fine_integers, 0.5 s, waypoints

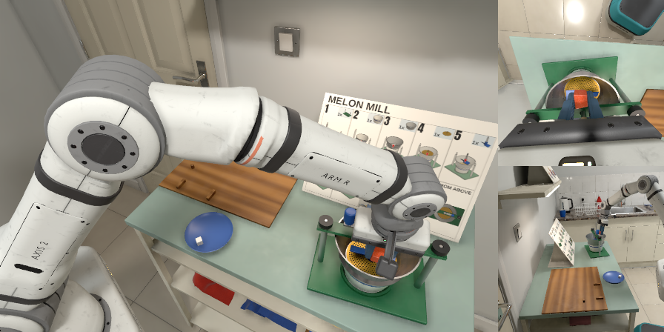R 588 -328 163, 15 8 -99, -48 88 0, 22. Base. Camera 224 -432 693, 45 60 -66, 75 -66 -8
58798,-32789,16298,-7345,28829,602,2234,0,0,0

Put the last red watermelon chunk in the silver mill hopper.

59087,-32559,13630,-7343,28817,563,2028,-18,1,-1
